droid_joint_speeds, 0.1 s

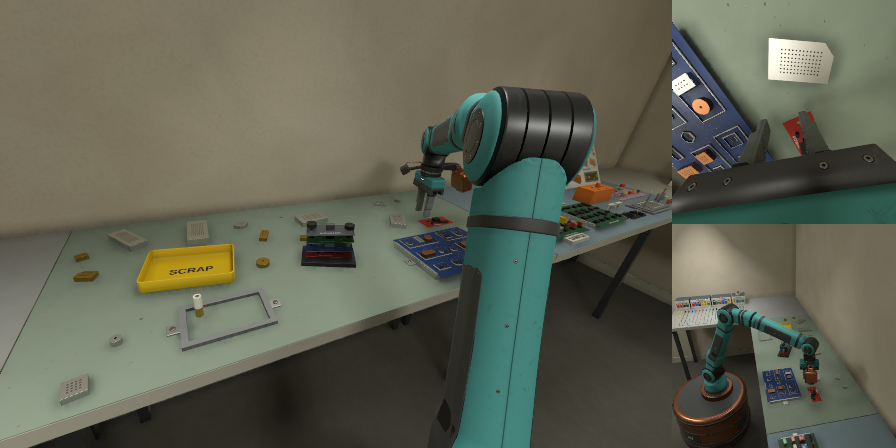R joints 48 20 85 0 75 67, 584 -588 62, -1 0 -100, 90 -43 -1, 41. Base. Camera 80 245 436, 67 -60 -44, -64 -77 8

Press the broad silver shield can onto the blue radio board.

[-0.21, 0.40, -0.63, 0.01, 0.19, 0.63, 0.63, 0.000, 0.000, 0.00]
